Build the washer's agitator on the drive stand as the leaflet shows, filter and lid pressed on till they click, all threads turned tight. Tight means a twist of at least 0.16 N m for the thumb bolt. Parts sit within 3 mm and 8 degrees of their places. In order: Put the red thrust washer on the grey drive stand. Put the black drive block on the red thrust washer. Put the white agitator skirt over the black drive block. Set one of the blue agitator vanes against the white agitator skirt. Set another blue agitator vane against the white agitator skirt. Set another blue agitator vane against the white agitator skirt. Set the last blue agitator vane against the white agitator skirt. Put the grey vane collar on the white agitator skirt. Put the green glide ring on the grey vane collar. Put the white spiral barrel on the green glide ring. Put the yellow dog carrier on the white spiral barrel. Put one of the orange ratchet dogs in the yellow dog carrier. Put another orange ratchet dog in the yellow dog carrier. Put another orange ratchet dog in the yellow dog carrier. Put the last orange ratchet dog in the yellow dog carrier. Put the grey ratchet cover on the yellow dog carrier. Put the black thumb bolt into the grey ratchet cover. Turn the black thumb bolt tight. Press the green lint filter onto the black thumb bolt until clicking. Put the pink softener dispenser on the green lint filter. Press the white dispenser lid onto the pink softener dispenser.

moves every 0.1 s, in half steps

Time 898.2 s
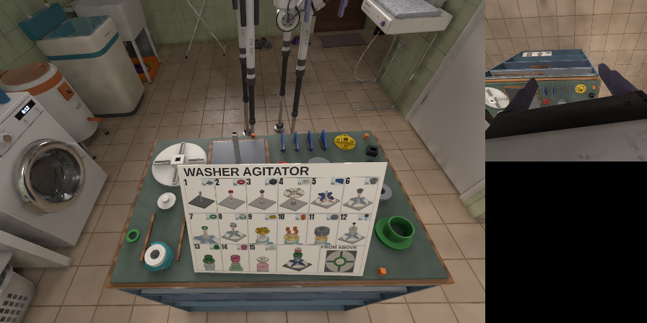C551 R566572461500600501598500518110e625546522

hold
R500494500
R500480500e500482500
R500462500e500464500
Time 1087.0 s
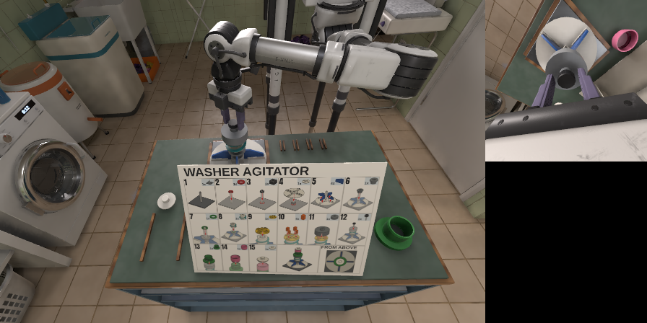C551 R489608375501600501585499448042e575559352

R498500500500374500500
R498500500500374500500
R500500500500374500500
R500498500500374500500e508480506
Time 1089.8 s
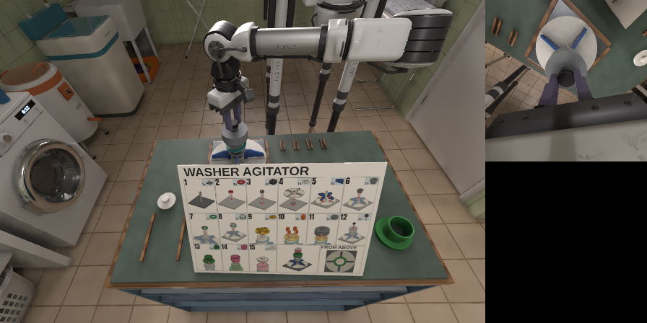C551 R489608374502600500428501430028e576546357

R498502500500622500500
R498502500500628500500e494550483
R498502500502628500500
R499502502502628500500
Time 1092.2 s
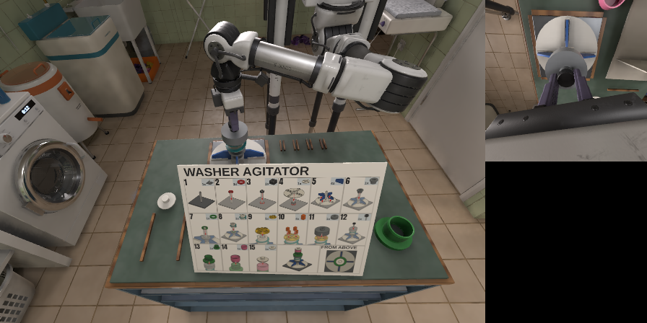C551 R489608374501600501524500403028e574566351

R500500500500578500500
R500500502500532500500
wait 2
R500500502500500500514
hold
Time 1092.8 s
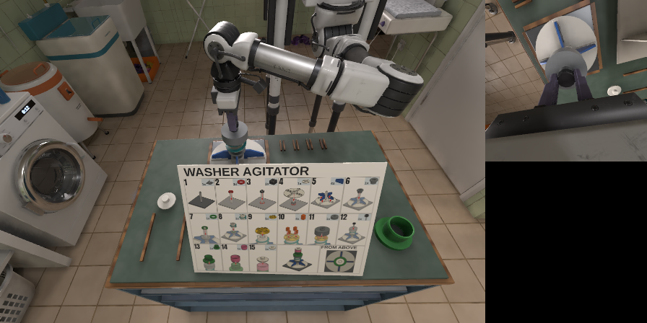C551 R489608374501600500489500401028e573568351

hold
hold
hold
hold
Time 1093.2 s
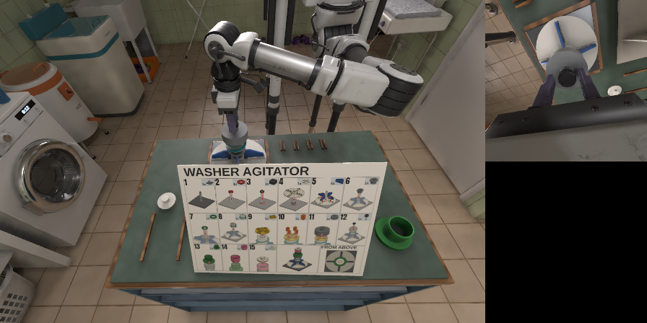C551 R489608374501600500489501401042e573568351

R500500498500492500500
R500500500500450500500
R500500500500404498500
R500500502500378498500
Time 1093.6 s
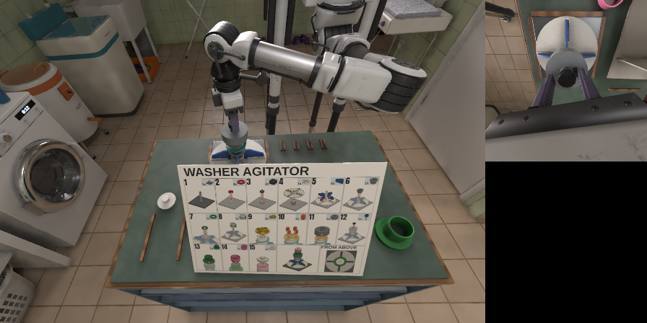C551 R489608374502600501532500405042e574566351

R500500502500374500500
R500500500500372500500
R500500500500372500500
R498500500500374500500
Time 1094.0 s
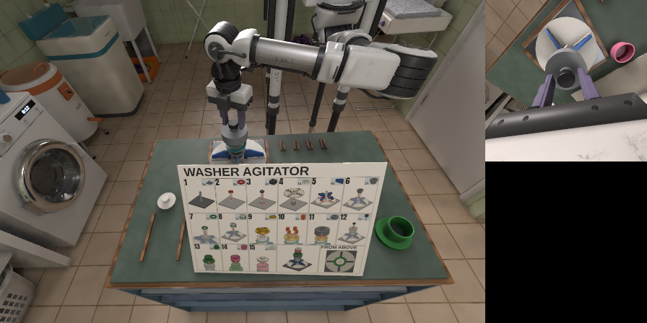C551 R489608374501600501594499466042e575559352

R499500502500374500500
R498500500500374500500
R498500500500372500500
R498500499500372500500e504472509
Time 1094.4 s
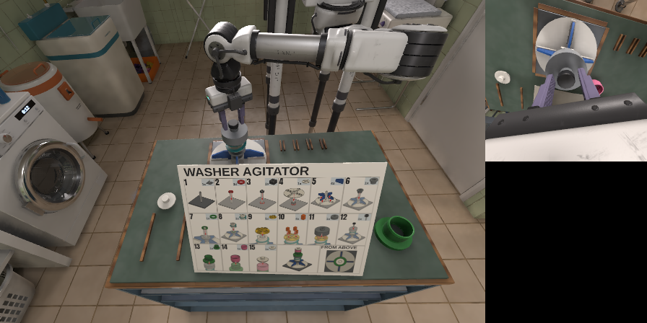C551 R488608375501600501591499542042e576551355

R500500498500372500500e501490504
R500500498500374500500e498504499
R500500500500374500500e500504498
R500500500500374500500e500494502
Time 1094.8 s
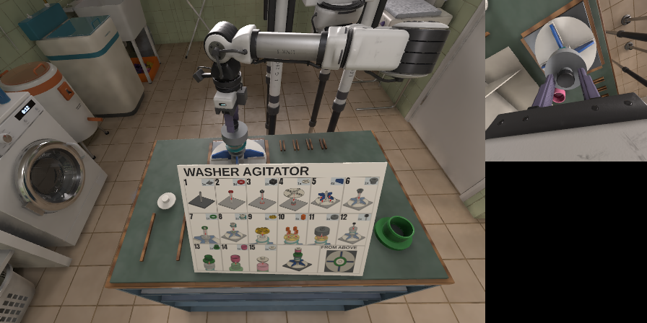C551 R488608374500600501524499597042e576550355

R500500498500372500500e500500500
R500500498500372498500e498498500
R500500498500374498500e497508497
R500500500500374498500
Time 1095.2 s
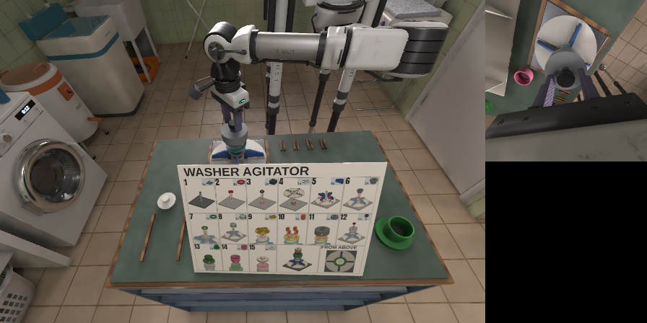C551 R488608374501600500439500580042e576550355

R500500500498374500500e500506498
R502500500498372500500e502498501
R502500500500372500500e502502500
R501500498500372498500e500498500
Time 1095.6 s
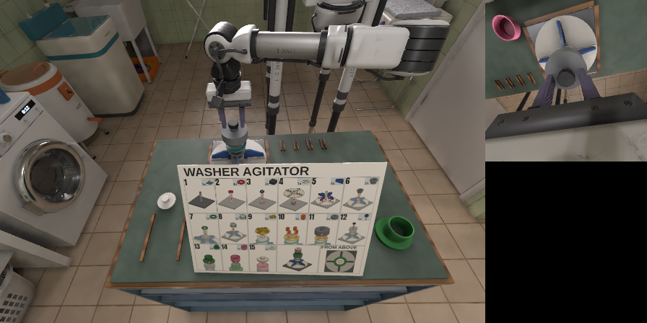C551 R489608374501600500400501491042e576549355

R500500500500374500500
R500500500500374500500e500496502
R502498500500382500460e500496502
R502500501500422500460
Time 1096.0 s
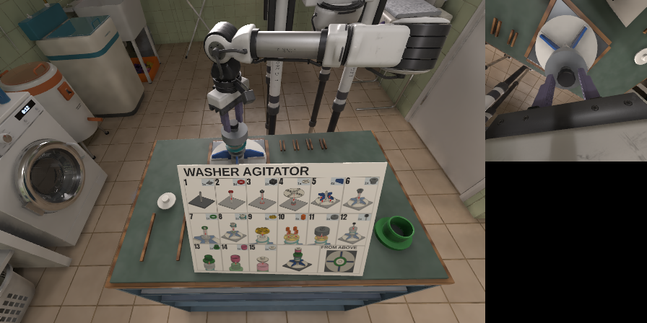C551 R489608374501600500440501420042e576548356

R500500500500468498460
R500500500500494498464
hold
hold
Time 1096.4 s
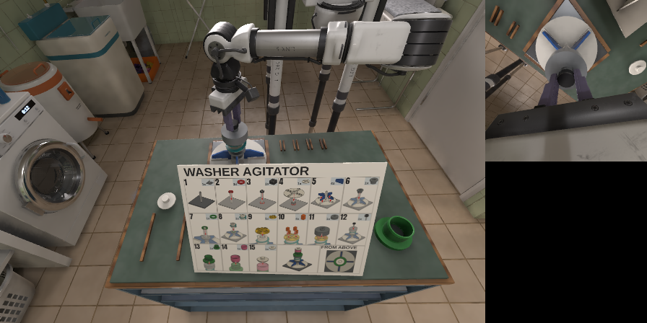C551 R489608374502600500445501416028e576547356

R500500500500510500500
R500500500500552502500
R498500500500596502500
R498500500502620500500e496544484
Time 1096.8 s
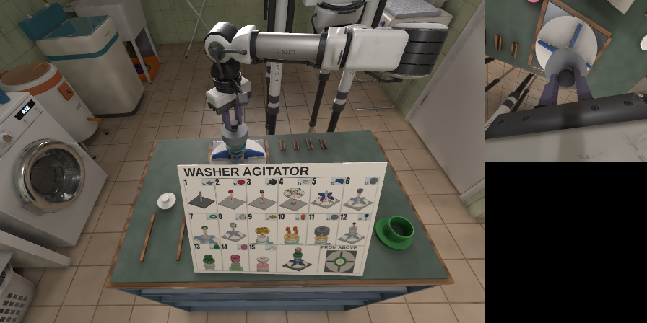C551 R489608374501600500421501439028e576550355

R498500500500626500500
R498500500500628502500
R499500502500628500500
R499500502502626500500e491542490
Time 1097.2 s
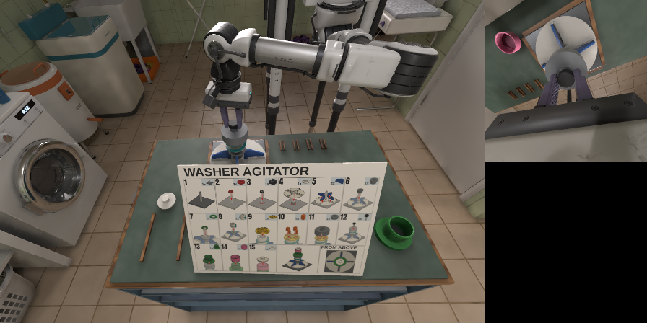C551 R488608374501600499406501534028e575558353

R499500502502626501500
R499500502502628501500e495524495
R499500504500628502500e500500500
R499500504500628502500
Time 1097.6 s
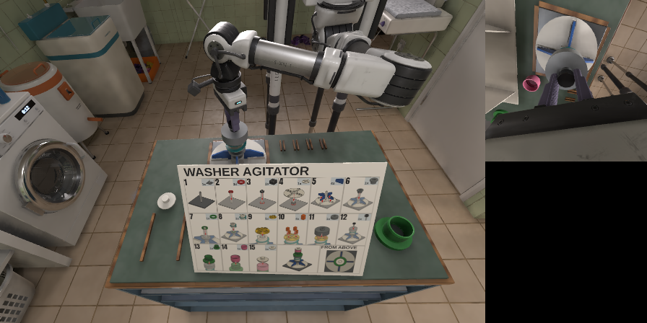C551 R488608374500600499467501595028e574563352

R499500504502628501500e502498501
R499500504502628500500e502494501
R499500504502626500500
R501500504502626500500e502500500
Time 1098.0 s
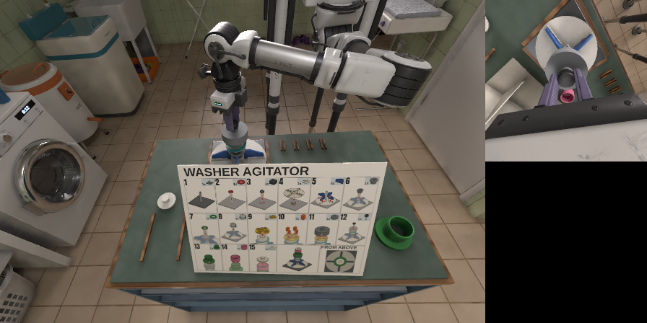C551 R488608374500600500553500585028e574563352

R501500504502628500500e502498500
R501500504502628500500
R501500504502628500500e500500500
R500500502502626500500
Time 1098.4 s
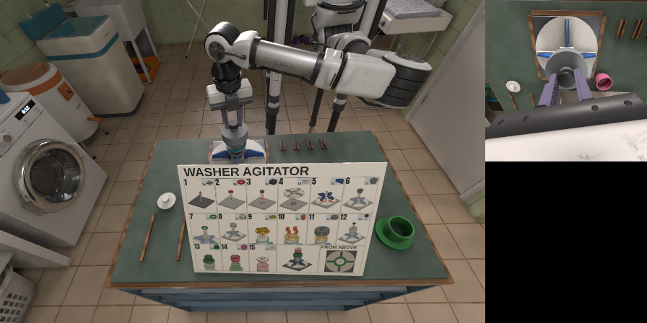C551 R488608374500600500598500522028e575563352

R500500502502626500500e498508499
R500500502502628500500e496496501
R500500502502628500500e496494501
R500500502500628500500e496496501
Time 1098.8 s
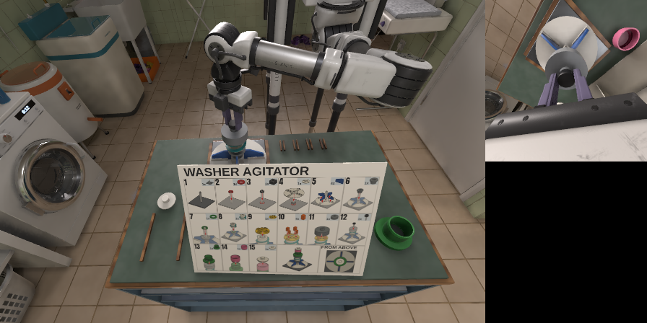C551 R488608374501600501578500438028e575563352

R500500500500628500500e499490502
R500500500500628500500
R500500500500618500500
R498500500500576500500
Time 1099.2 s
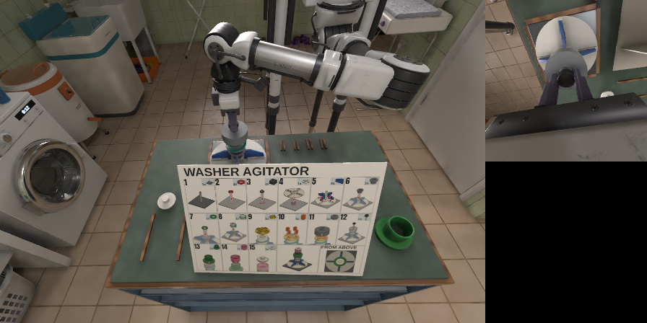C551 R489608374501600500495500400028e574564351

R498500500500532500500
hold
hold
R499500502500498500514
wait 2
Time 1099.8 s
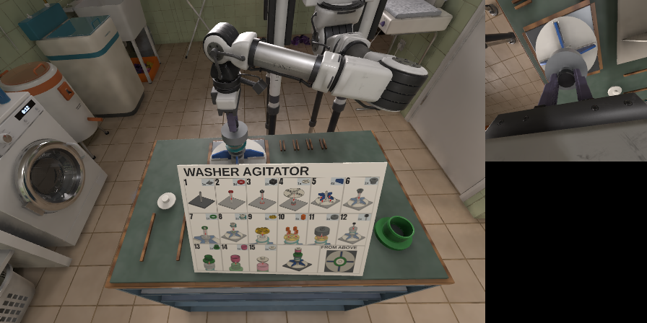C551 R489608374502600500488500401028e574565351

hold
hold
hold
R501500498500492500500
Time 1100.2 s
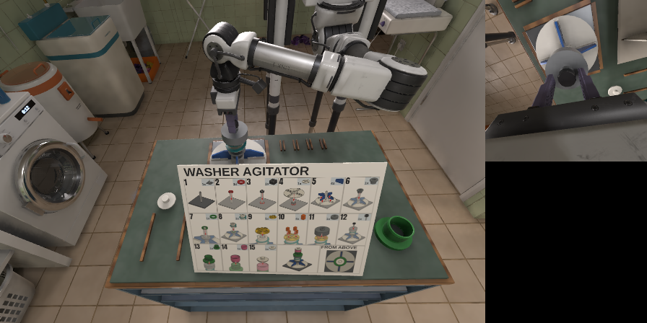C551 R488608374502600500489500401042e573565351

R502500500500450500500
R500500500500404500500
R500500502500378500500
R500500502500374500500
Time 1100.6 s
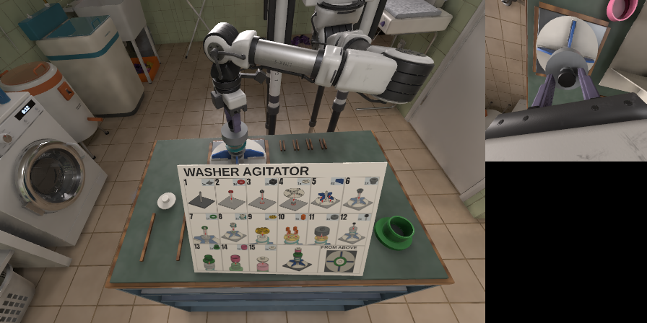C551 R489608374501600501552500415042e575561352

R500498502500374500500
R498500500500374500500
R498500500500372500500
R498500500500372500500
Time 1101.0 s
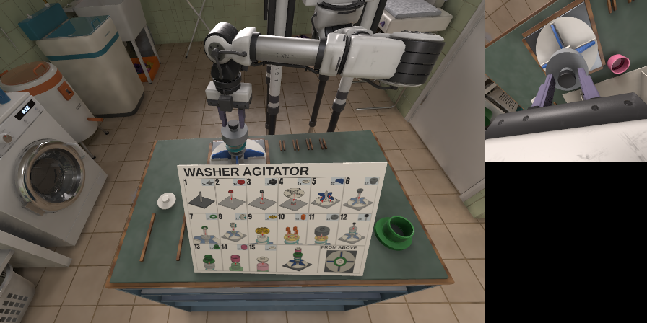C551 R488609375501600501599499487042e576554354

R500498500500374500500e505468511
R500500500500374500500e501484506
R500500498500372500500e500500500
R498500499500372500500e500506498
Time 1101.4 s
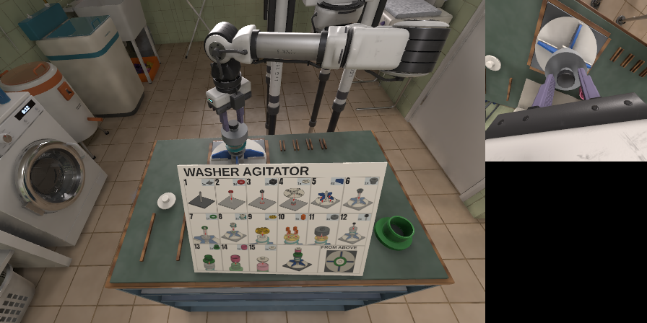C551 R488608374500600501572499569042e576549355

R498500500500374500500e500496502
R500500500500374500500e502502500
R500500498500372500500e500498500
R500500498500372500500e497508497
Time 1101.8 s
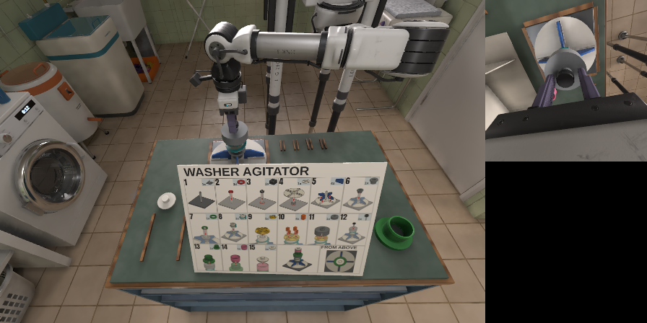C551 R488608374500600500491500600042e576550355

R500500498500374498500
R500500500500374500500e496506499
R500500498500372500500e500500500
R502500500500372500500e500506498
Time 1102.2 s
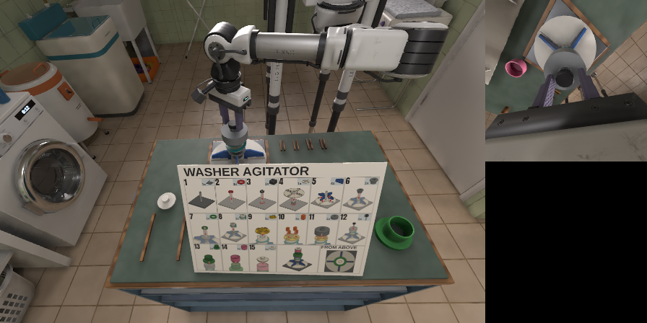C551 R488608374500600500417500555042e576550355

R501500498500374498500e500494502
R502500500500374498500e498506499
R500500500500372500500e500502500
R500500500500372500500
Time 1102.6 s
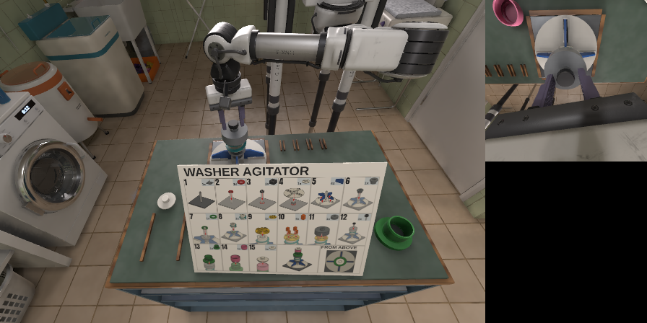C551 R488608374501600500405501470042e576550355

R502500500500374498500e501464514
R502498500500382498460
R500500502500422500460
R500500500500468500460
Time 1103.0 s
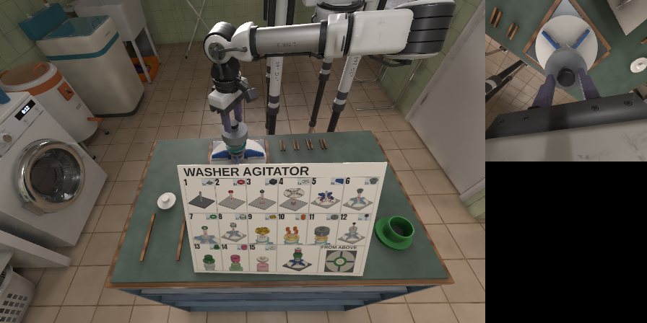C551 R489608374501600501445501417036e576543358

hold
R500500500500500500471
hold
R500500500500510500500
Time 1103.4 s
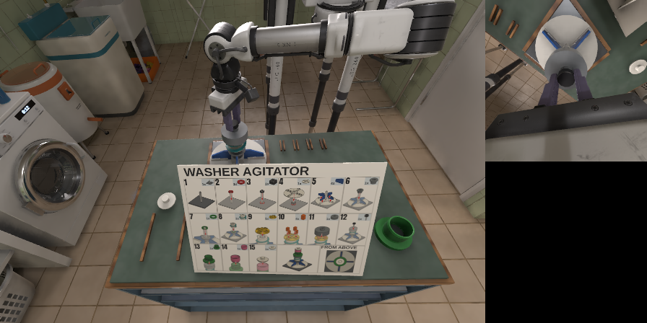C551 R489608374501600501445501416028e577543358

R500500500500550500500
R500500500500596500500e498540482
R500500500500622500500
R498500500500626500500
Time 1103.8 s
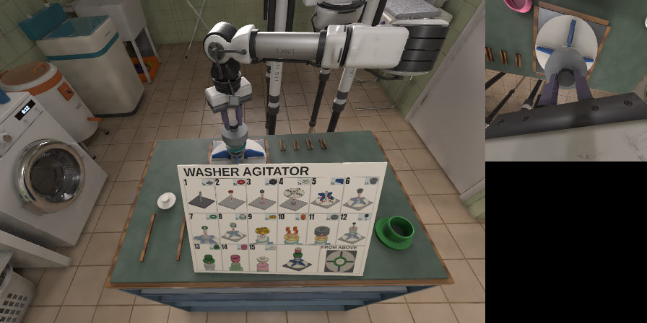C551 R488608374501600500409501458028e576549355

R498500500500626502500
R498500500500626502500
R498500500500628502500e497544488
R496500501500628502500
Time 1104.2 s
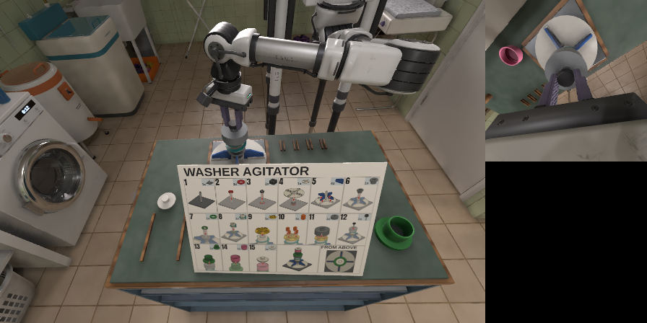C551 R488608374501600500416501554028e575557353

R496500501502628501500
R497500503502626501500
R497500503502626501500e495524495
R497500503502628501500e502502500
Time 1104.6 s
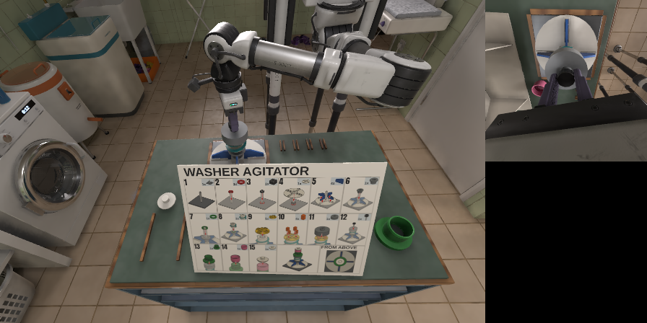C551 R488608374501600500489500599028e574563352

R497500503502628501500
R497500505502628501500e500510498
R497500505502626501500e502502500
R497500505502626501500
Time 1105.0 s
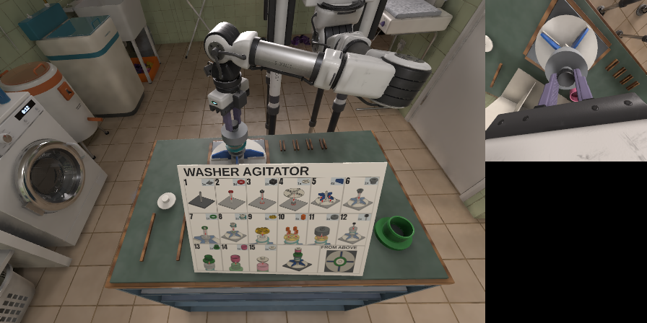C551 R488609374500600499570500571028e574563352

R499500504504628501500e500502500
R499500504504628499500e500496500
R499500504502628500500
R499500504502628500500e496494501
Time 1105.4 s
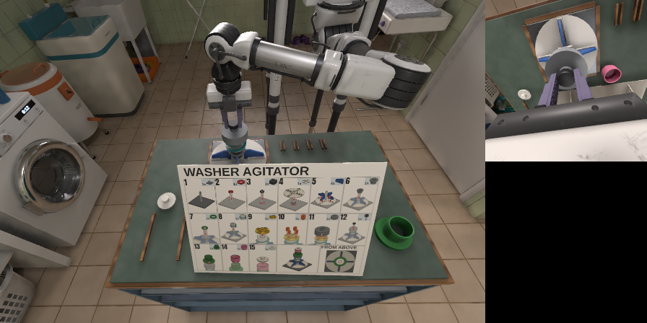C551 R488609374500600500599500489028e574564351

R499500504502628500500e500490502
R501500504502626500500
R501500504502628500500e498498500
R501500504502628500500e498496500
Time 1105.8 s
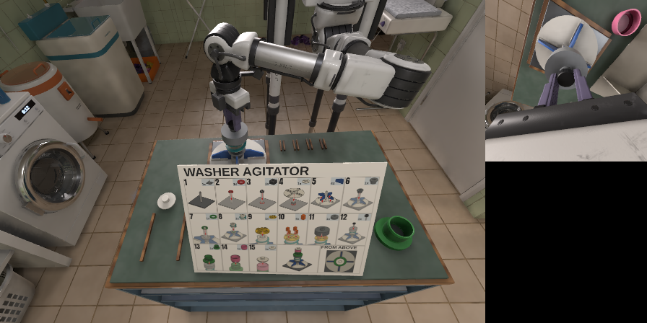C551 R488609374501600501553500416028e574563351

R500500502500628500500
R500500502500618500500
R500500502500578500500
hold
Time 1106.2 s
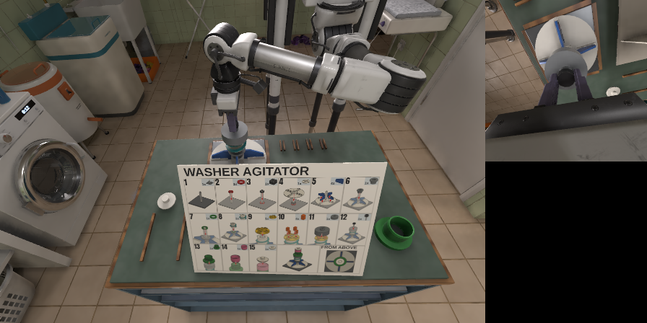C551 R488609374501600500489500401028e573566351

R500500502500506500500
hold
hold
R500500502500500500514
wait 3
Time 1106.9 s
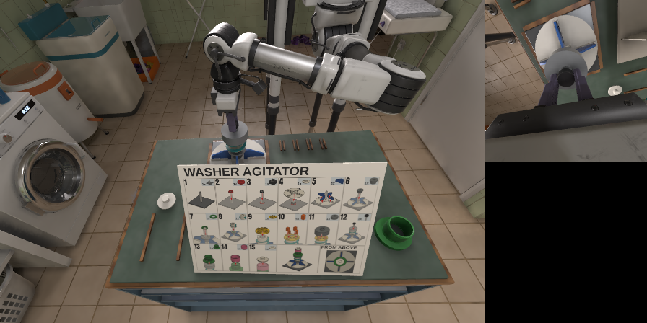C551 R488609374501600500488500401028e573566351

hold
R500500500500498500500
R500500500500490500500
R500500500500450500500
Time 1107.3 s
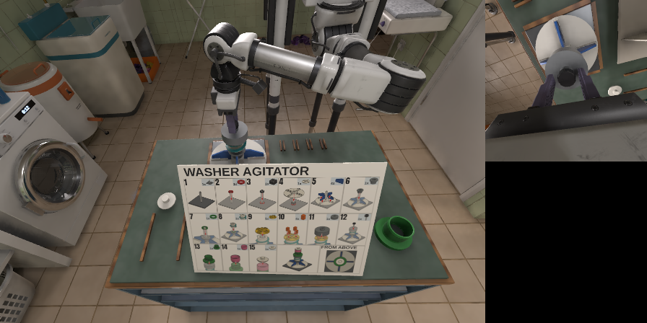C551 R488609374501600500489500401042e573566351

R500500502500404500500
R500500502500378500500
R500500500500374498500
R500500500500374500500
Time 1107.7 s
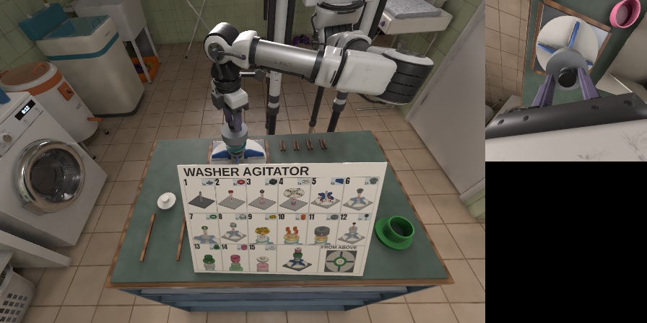C551 R488609375501600501552500415042e575560352

R499500502500372500500
R499500502500372500500
R498500500500374500500
R500500498500374500500
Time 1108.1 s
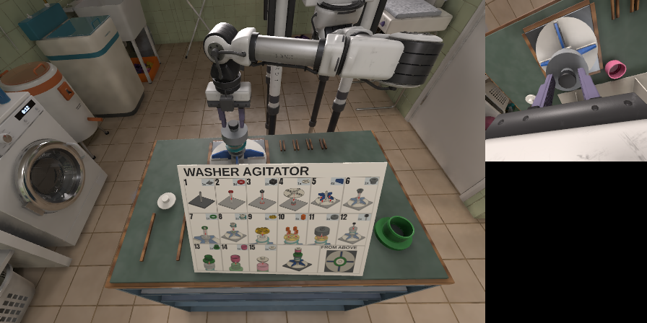C551 R488609375501600501600499498042e576553354

R500498500500372500500e504476507
R500500500500372500500e503490503
R498500500500374500500e501506498
R500500498500374500500e502502500
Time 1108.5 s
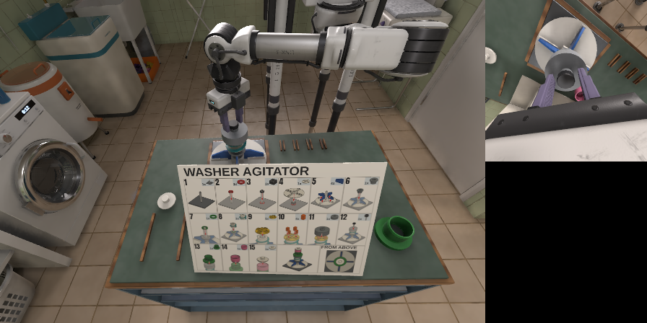C551 R488609375501600501564499577042e576550355

R498500499500372500500e500494502
R500500498500372500500e500500500
R500500498500374500500e500502500
R500500498500374500500e500506498
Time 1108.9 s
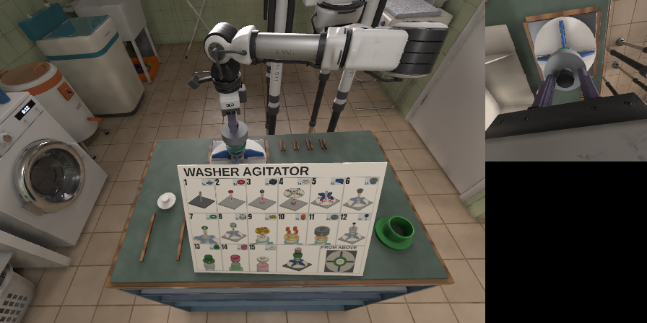C551 R488609374500600501480499598042e576550355

R501500498500372498500e499492502
R500500500500372498500e498504499
R500500500500374498500e500494502
R500500500500374500500e498506499
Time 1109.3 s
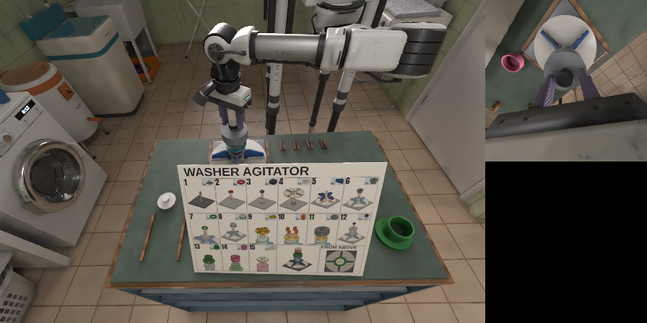C551 R488609374501600501411501546042e576550355

R501500498498372500500e502496501
R502500500500372498500e499510496
R502500500500374498500e500500500
R500500500500374500500
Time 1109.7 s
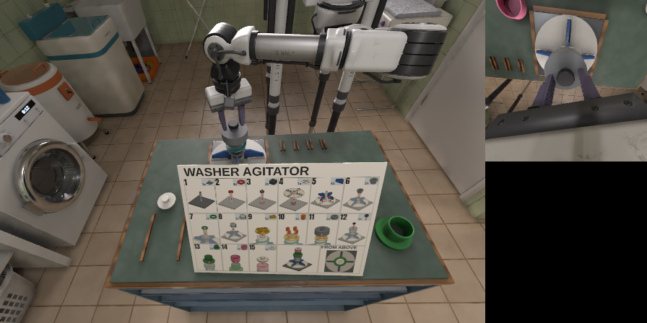C551 R488609374501600501409501459042e576550355

R502500501500382498460
R502498501500422498460
R500500500500468500460
Re501506498
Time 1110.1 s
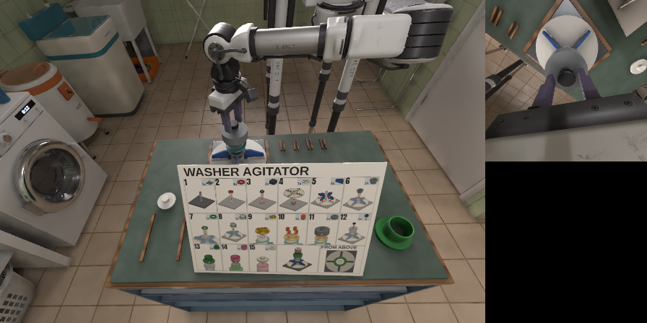C551 R489609374502600501445501416042e576544357

hold
R500500500500500500470
R500500500500508500500
R500500500500550500500
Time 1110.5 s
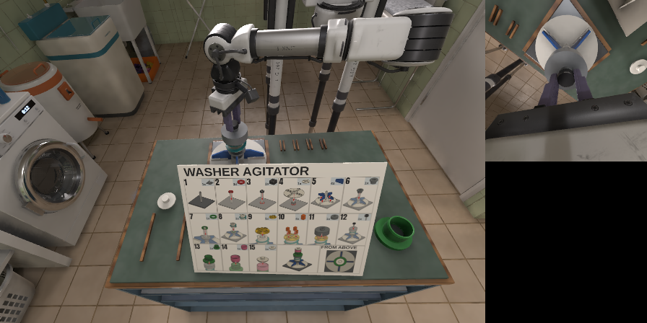C551 R489609374501600501445501417028e576545357

R498500500500596500500
R498500500500622500500
R498500500500626502500e496546484
R498500500500628502500
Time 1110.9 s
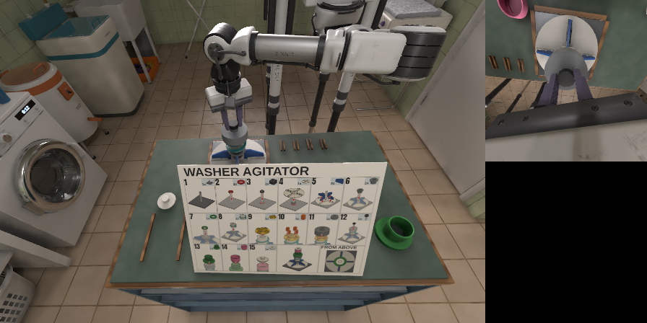C551 R488609374502600500405502468028e576552354

R496500501500628502500
R496500501500626502500
R496500501502626501500e493544489
R497500503502628501500
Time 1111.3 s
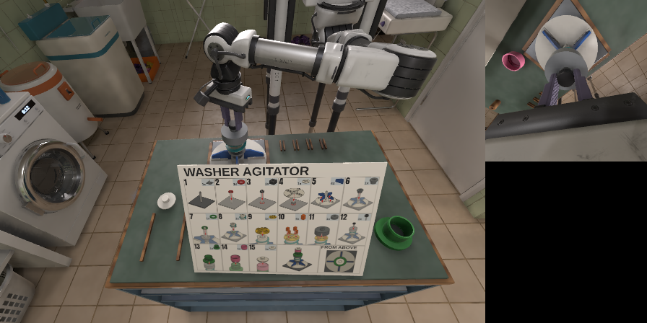C551 R488609374501600500422501563028e574560352

R497500503502628501500
R497500503503628503500e502504500
R497500503503626503500
R497500505502626501500e501510498
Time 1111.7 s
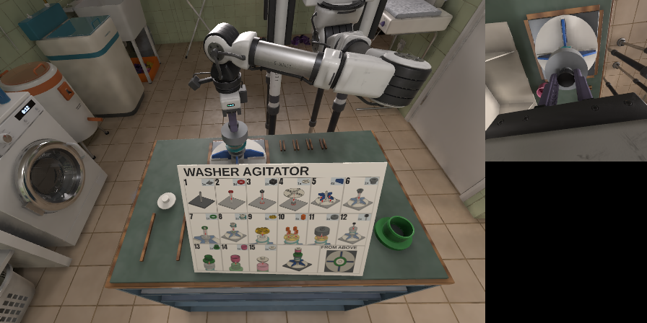C551 R488609374501600499500501600028e574563351

R497500505502628501500e502494501
R497500505502628501500
R497500505504628501500e502504500
R497500505504628499500e500498500
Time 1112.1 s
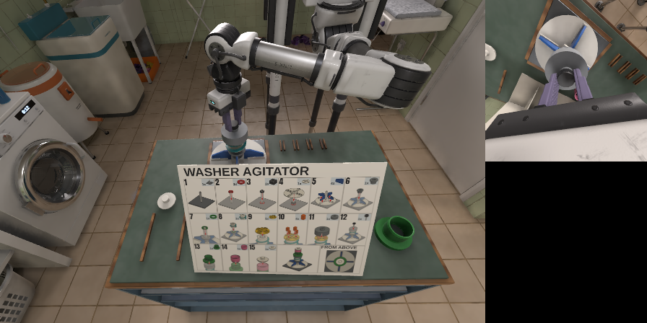C551 R488609374500600500578500562028e574564351

R499500504502628500500
R499500504502626500500e496504499
R499498504502628500500e498494500
R499500504502628500500
